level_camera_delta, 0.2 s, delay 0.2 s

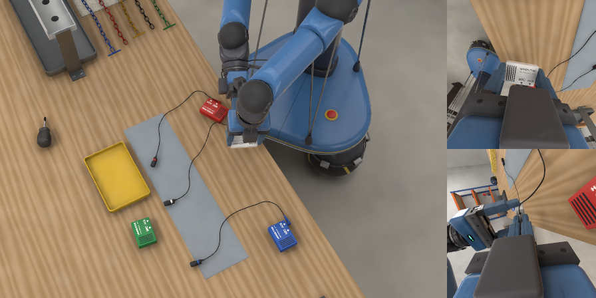R 26 1428 911, 6 38 -92, -10 92 38, 7. L 37 1433 870, -9 99 13, -99 -8 -9, 64. Camera 1498, -1 86 51, 100 1 0

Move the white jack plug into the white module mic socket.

R501505487500500500493 L500499502501500500490
